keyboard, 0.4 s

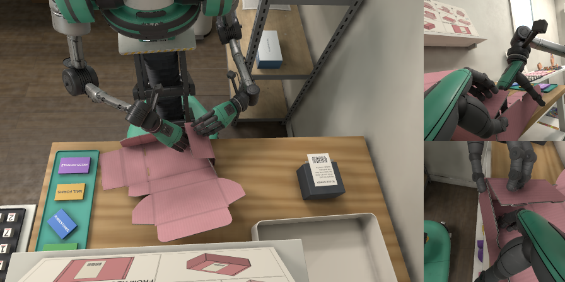R -99 883 446, -11 95 30, 92 22 -33, 96, tips 15 -12 123, 21 106 124, 4 106 126, -12 106 122, -28 105 102. L -5 825 461, -80 55 -23, 28 69 67, 45, tips 16 -18 124, 21 -78 126, 4 -77 125, -12 -79 122, -27 -76 109. Base. Camera 1696, 5 90 43, 100 -5 0

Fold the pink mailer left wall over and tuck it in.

R> a15 r23 s4 middle -1 1 0 L> d1 f3 w1 x1 thumb 0 -1 0 index 0 1 0 ring 0 -4 -1 little 0 2 0
